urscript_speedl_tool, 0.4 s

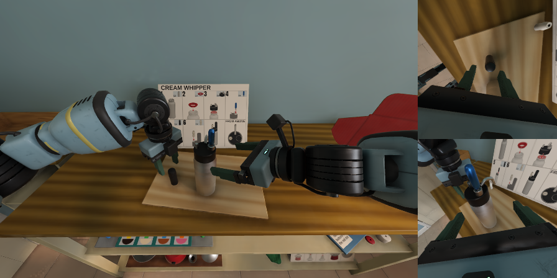R 54 271 265, -69 46 55, 63 1 78, 110. L -133 350 307, 0 100 0, 58 0 82, 49. Base. Head 0 38. Camera 462, 0 62 79, 100 0 0

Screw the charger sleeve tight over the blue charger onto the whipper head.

speedl(in_tool([-0.097, 0.003, 0.028, 0.42, 0.66, -0.16]), a=5) # right
rq_move(0) # right
speedl(in_tool([0.000, 0.001, 0.004, 0.01, 0.00, -0.02]), a=5) # left
rq_move(141) # left
set_base([0.000, 0.000, 0.000])
set_head([0.00, 0.00])
